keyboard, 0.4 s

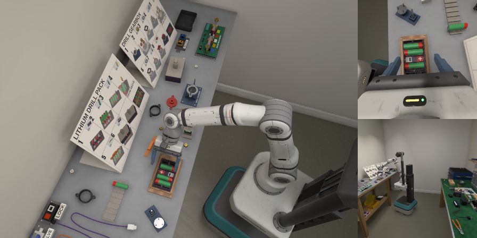R -9 1107 384, -17 81 -56, -96 0 29, 90. Camera 1187, 4 88 48, 100 -5 0

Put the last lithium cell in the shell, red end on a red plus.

> a72 r31 s28 i14 l4
